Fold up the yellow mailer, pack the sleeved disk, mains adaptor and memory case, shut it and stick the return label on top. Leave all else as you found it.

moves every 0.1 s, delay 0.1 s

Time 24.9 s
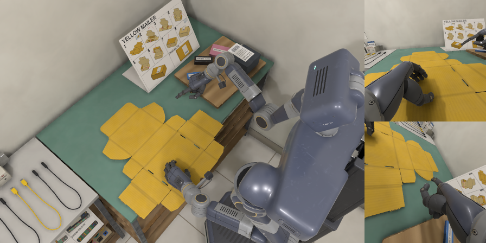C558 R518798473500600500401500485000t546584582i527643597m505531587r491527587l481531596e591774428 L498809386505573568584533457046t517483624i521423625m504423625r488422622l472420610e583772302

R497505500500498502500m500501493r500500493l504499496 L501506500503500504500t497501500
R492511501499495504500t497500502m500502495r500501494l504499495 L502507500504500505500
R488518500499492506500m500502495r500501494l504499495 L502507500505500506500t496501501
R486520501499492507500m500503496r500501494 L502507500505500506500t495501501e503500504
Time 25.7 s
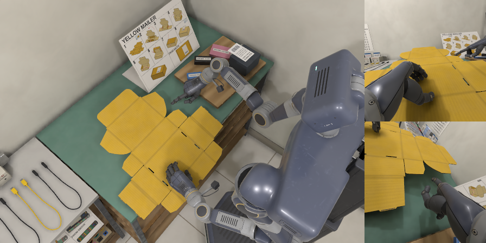C558 R509810473487599495406486469000t539583586i527643597m505534571r491528570l483528585e588772430 L499810385493563577577553464045t517482625i521423625m504423625r488421621l472420610e586770303

Rm500503496r500503496l502500495 Lt494503500
Rm500504496r499503496l502500495 L498506501500500500500t493502500
Rr499503496l501500495
Rr499504497l501500495
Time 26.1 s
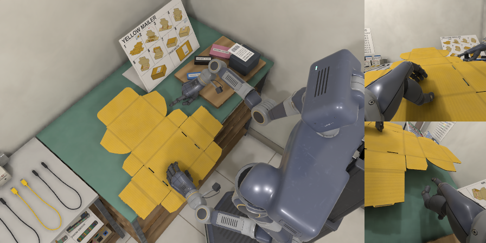C558 R507813473484598494408482465000t539583586i527643597m505538566r491532564l484527579e587771432 L499810385491561579575556465045t517483625i521423625m504423625r488422622l472420610e587771304

Rr499504497l501500495 Lt492503499
Rl501501495
R498500500500499500500l501501496 Lt491503499
R497501501r500501499l501501496
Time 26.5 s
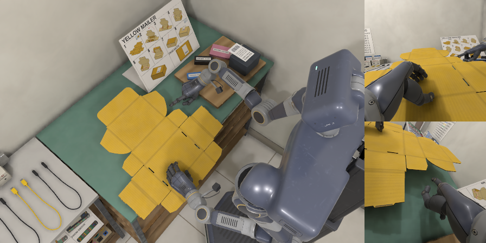C558 R507813473484598494408482465000t539583586i527643597m505540564r490537559l483527573e587771432 L499810385491561579575556465046t517483624i521423625m504423625r487422622l472420610e587771304

Rl500501496 Lt490502500
R499500500l500501496 Lr499501500
Rl500502496
Rl500502496 L498506501t490502500
